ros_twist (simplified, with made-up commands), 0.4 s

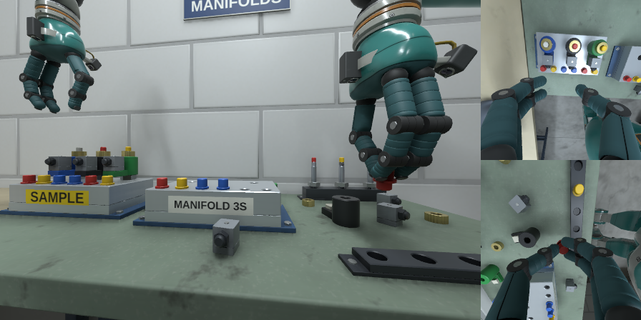R 388 -138 98, 0 0 -100, -100 0 0, 3, tips 0 -10 144, 12 9 146, -12 11 147. L 463 397 218, 1 0 -100, 0 -100 0, 44, tips 0 32 146, 12 -30 147, -12 -30 147. Base. Head 6 0. Camera 183 9 104, 99 10 0, 10 -99 0

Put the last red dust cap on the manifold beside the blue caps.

right_twist: {linear: {x: 0.069, y: 0.247, z: 0.039}, angular: {x: 0.00, y: 0.00, z: 0.00}}
right_gripper: {position: 0.000}
right_thumb: {thumb_x: 0.000, thumb_y: 0.010, thumb_z: -0.007}
right_index: {index_x: 0.000, index_y: -0.008, index_z: -0.005}
right_middle: {middle_x: 0.000, middle_y: -0.010, middle_z: -0.005}
left_twist: {linear: {x: 0.000, y: 0.000, z: 0.000}, angular: {x: 0.00, y: 0.00, z: 0.00}}
left_gripper: {position: 0.045}
left_thumb: {thumb_x: 0.000, thumb_y: 0.000, thumb_z: 0.000}
left_index: {index_x: 0.000, index_y: 0.000, index_z: 0.000}
left_middle: {middle_x: 0.000, middle_y: 0.000, middle_z: 0.000}
cmd_vel: {linear: {x: 0.000, y: 0.000}, angular: {z: 0.000}}
head: {pan: 0.00, tilt: 0.00}
